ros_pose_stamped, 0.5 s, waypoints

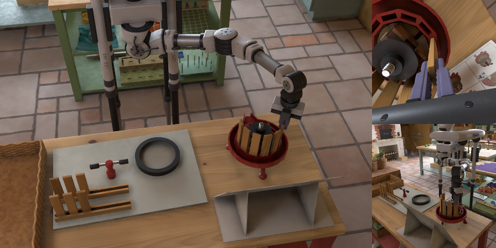R 675 499 217, 0 0 -100, 50 87 0, 9. Base. Camera 1698 -50 1439, -66 11 -74, 16 99 0
pose: {position: {x: 0.6746, y: 0.4990, z: 0.2171}, orientation: {x: -0.257, y: -0.967, z: 0.000, w: 0.001}}
gripper: {position: 0.0091}
base: {forward: 0.0000, left: 0.0000, turn_left: 0.000}

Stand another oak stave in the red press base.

pose: {position: {x: 0.6747, y: 0.4989, z: 0.2046}, orientation: {x: -0.257, y: -0.967, z: 0.000, w: 0.002}}
gripper: {position: 0.0001}
base: {forward: -0.0001, left: -0.0001, turn_left: 0.000}
